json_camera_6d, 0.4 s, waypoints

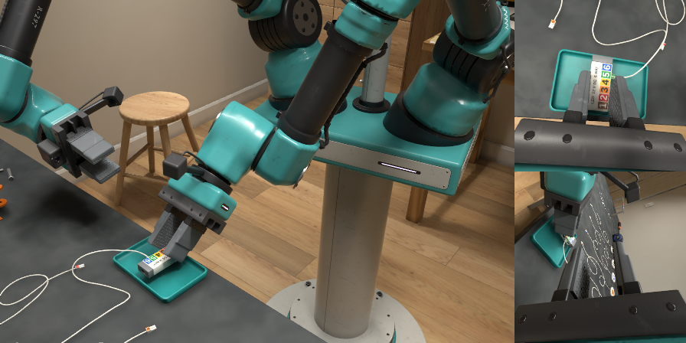R -227 -14 751, 75 45 -48, -3 -70 -71, 30. L -126 105 728, -53 84 -15, -73 -36 58, 24. Camera 1330, 0 -85 -52
{"right": {"position": [-0.227, -0.014, 0.751], "rotation": [0.657, -0.551, 0.515, -0.034, -0.704, -0.710], "gripper": 0.030}, "left": {"position": [-0.126, 0.105, 0.728], "rotation": [-0.430, -0.412, -0.803, -0.733, -0.360, 0.577], "gripper": 0.024}}

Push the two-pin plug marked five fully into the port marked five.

{"right": {"position": [-0.227, -0.013, 0.752], "rotation": [0.657, -0.550, 0.515, -0.033, -0.704, -0.710], "gripper": 0.030}, "left": {"position": [-0.126, 0.107, 0.729], "rotation": [-0.430, -0.419, -0.800, -0.733, -0.355, 0.580], "gripper": 0.000}}
